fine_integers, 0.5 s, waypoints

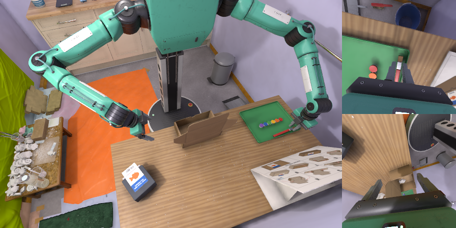R 476 -269 184, 0 49 -87, -99 14 8, 100. L 647 521 30, 1 1 -100, 100 4 1, 19. Base. Camera 874 -264 896, -52 14 -84, 30 95 -3
47612,-26887,18381,-17837,20984,5531,10005,64725,52106,2974,-21798,-22593,-215,1866,0,0,0

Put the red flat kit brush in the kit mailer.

47602,-26867,18384,-17836,20986,5539,10005,64636,52062,1978,-21800,-22591,-217,1865,2,-2,-3
